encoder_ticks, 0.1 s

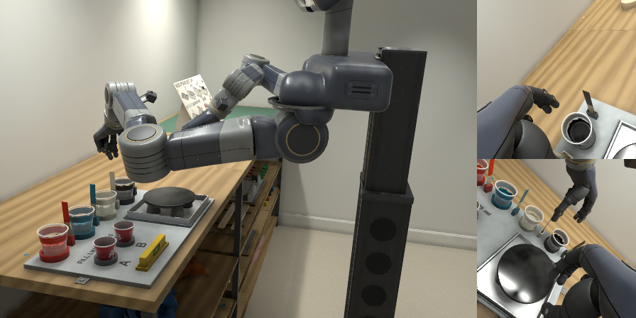R joints 38 102 -83 128 66 -85 86, 395 -81 173, 0 0 -100, 99 11 1, 33, tips 15 23 125, 24 71 126, 7 70 125, -10 40 66, -21 39 59. L joints 16 83 -74 68 76 -64 22, 600 -36 158, -12 -17 -98, -84 54 1, 84, tips 15 2 124, 24 -96 126, 6 -96 125, -10 -40 66, -21 -39 59. Torso joints 575. Base. Camera 6 1075 538, 21 -93 -29, -97 -23 4
2482,3205,1102,3502,2799,1084,3028,33,15,23,125,24,71,126,7,70,125,-10,40,66,-21,39,59,2230,2991,1206,2825,2913,1322,2295,84,15,2,124,24,-96,126,6,-96,125,-10,-40,66,-21,-39,59,575,0,0,2048

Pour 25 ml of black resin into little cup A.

2481,3205,1102,3502,2799,1084,3029,33,15,23,125,24,71,126,6,70,125,-10,40,66,-21,39,59,2173,2955,1208,2742,2913,1370,2238,83,15,2,124,24,-96,125,6,-96,125,-10,-41,66,-21,-39,59,575,0,0,2048
